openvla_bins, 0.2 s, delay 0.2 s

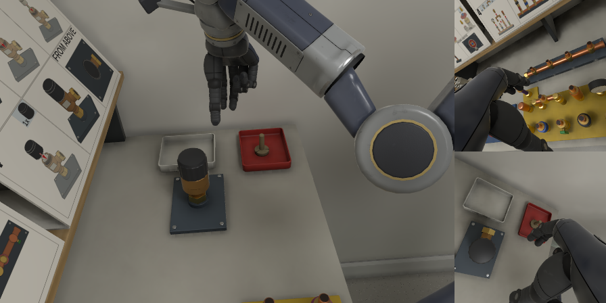R -9 -72 640, -2 93 36, 20 -35 92, 82, tips 15 -2 124, 24 96 126, 6 95 125, -10 40 66, -21 39 59. L 146 174 289, 6 76 65, 94 -27 23, 96, tips 15 12 123, 21 -106 124, 4 -106 125, -13 -107 122, -28 -104 102. Base. Camera 591, -6 -76 -65

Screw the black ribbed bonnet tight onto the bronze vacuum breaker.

128 128 128 128 127 127 220 128 128 128 128 128 128 128 128 128 128 128 128 128 128 128 128 128 128 128 128 128 255 128 128 128 128 128 128 128 128 128 128 128 128 128 128 128 128 128 128
